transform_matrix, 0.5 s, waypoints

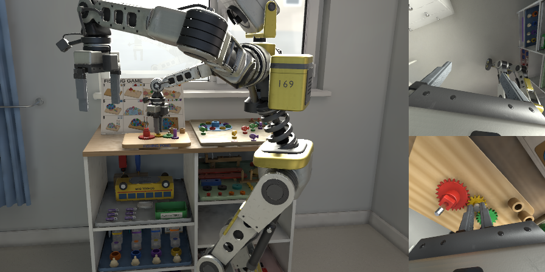R 560 -263 811, 0 0 -100, -10 -99 0, 15. L 307 466 1061, 0 0 -100, 0 -100 0, 110. Base. Camera -246 1175 1197, 36 -90 -24, -93 -37 1
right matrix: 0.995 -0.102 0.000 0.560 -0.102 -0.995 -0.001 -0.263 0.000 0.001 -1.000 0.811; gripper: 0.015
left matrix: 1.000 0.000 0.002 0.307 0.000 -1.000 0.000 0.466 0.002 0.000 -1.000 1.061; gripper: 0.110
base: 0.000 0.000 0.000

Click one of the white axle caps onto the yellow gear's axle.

right matrix: 0.995 -0.102 -0.002 0.560 -0.102 -0.995 -0.001 -0.263 -0.001 0.001 -1.000 0.809; gripper: 0.000
left matrix: 1.000 0.000 0.000 0.309 0.000 -1.000 0.000 0.466 0.000 0.000 -1.000 1.061
